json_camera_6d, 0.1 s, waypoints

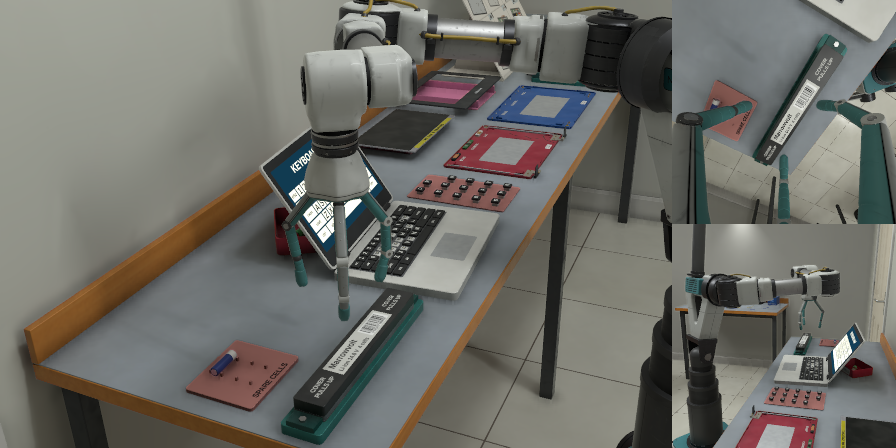R 8 88 1132, 4 90 44, 89 17 -43, 111, tips 0 -61 199, 54 31 200, -54 31 199. Base. Camera 697, -5 -90 -44
{"arm": {"position": [0.008, 0.088, 1.132], "rotation": [0.457, -0.405, 0.792, 0.889, 0.165, -0.428], "gripper": 0.111, "thumb": [0.000, -0.061, 0.199], "index": [0.054, 0.031, 0.200], "middle": [-0.054, 0.031, 0.199]}, "base": [0.000, 0.000, 0.000]}

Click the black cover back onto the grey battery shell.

{"arm": {"position": [0.008, 0.083, 1.129], "rotation": [0.457, -0.411, 0.789, 0.888, 0.163, -0.430], "gripper": 0.110, "thumb": [0.000, -0.061, 0.199], "index": [0.054, 0.031, 0.200], "middle": [-0.054, 0.030, 0.199]}, "base": [0.000, 0.000, 0.000]}
